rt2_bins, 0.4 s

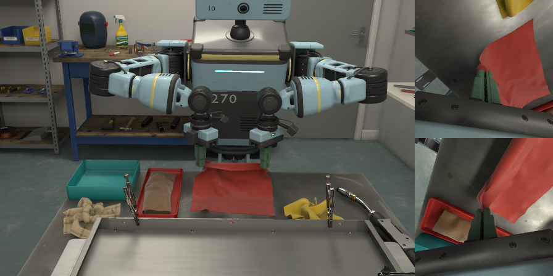R 390 -124 102, 0 0 -100, 71 71 0, 2. L 393 80 102, 1 0 -100, 70 -71 1, 2. Base. Camera 1607 -66 659, -93 -3 -36, -3 100 1

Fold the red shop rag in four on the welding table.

0 101 128 112 129 129 128 255 101 128 111 128 128 128 243 128 128 128
